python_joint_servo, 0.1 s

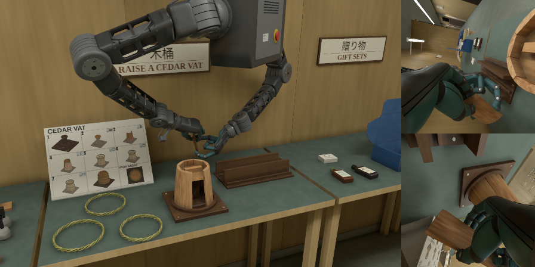R joints -9 45 -76 110 -77 -22 -36, 209 -16 173, 90 43 -6, -35 63 -69, 49, tips 14 14 124, 24 78 126, 6 78 125, -10 43 56. L joints 70 47 -134 120 -19 14 1, 197 34 229, 26 -64 -73, 84 51 -15, 7, tips 15 -36 124, 24 -58 125, 6 -59 124, -10 -41 57. Torso joints 745. Base. Camera -464 1096 692, 48 -81 -33, -86 -51 -1
right.servo_j([-0.149, 0.779, -1.326, 1.914, -1.345, -0.381, -0.628])
right.gripper.move(0.049)
right.move_thumb(0.014, 0.014, 0.124)
right.move_index(0.024, 0.078, 0.126)
right.move_middle(0.006, 0.078, 0.125)
right.move_ring(-0.010, 0.043, 0.056)
left.servo_j([1.218, 0.818, -2.334, 2.092, -0.338, 0.240, 0.016])
left.gripper.move(0.007)
left.move_thumb(0.015, -0.036, 0.124)
left.move_index(0.024, -0.058, 0.125)
left.move_middle(0.006, -0.059, 0.124)
left.move_ring(-0.010, -0.041, 0.057)
torso.move(0.745)
base.move(0.000, 0.000, 0.000)

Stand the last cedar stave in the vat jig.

right.gripper.move(0.055)
right.move_thumb(0.014, 0.010, 0.124)
right.move_index(0.024, 0.082, 0.126)
right.move_middle(0.006, 0.082, 0.125)
right.move_ring(-0.010, 0.042, 0.057)
left.servo_j([1.218, 0.819, -2.335, 2.092, -0.338, 0.240, 0.016])
left.gripper.move(0.000)
left.move_thumb(0.017, -0.057, 0.115)
left.move_index(0.021, -0.047, 0.121)
left.move_middle(0.006, -0.049, 0.120)
